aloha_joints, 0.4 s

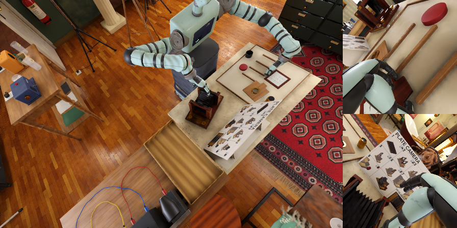R joints 63 119 -34 126 -96 64 -168, 459 -341 291, 0 0 -100, 98 17 0, 81, tips 13 -10 103, 18 89 104, 3 90 105. L joints 66 48 -46 64 129 -91 -51, 593 211 7, 0 1 -100, 9 100 1, 33, tips 13 -8 92, 13 -71 93, 5 -37 62. Torso joints 145. Base. Camera 807 -663 1037, -43 13 -89, 64 74 -20
[1.144, 0.834, -0.800, 1.113, 2.253, -1.580, -0.890, 0.41, 0.013, -0.008, 0.092, 0.013, -0.071, 0.093, 0.005, -0.037, 0.062, 1.096, 2.081, -0.589, 2.199, -1.673, 1.123, -2.923, 1.00, 0.013, -0.010, 0.103, 0.018, 0.089, 0.104, 0.003, 0.090, 0.105, 0.145, 0.000, 0.000, 0.000]

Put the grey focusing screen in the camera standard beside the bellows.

[1.143, 0.834, -0.800, 1.114, 2.253, -1.580, -0.890, 0.31, 0.013, -0.015, 0.090, 0.014, -0.064, 0.091, 0.005, -0.037, 0.062, 1.096, 2.081, -0.589, 2.199, -1.673, 1.123, -2.923, 1.00, 0.013, -0.010, 0.103, 0.018, 0.089, 0.104, 0.003, 0.090, 0.105, 0.145, 0.000, 0.000, 0.000]
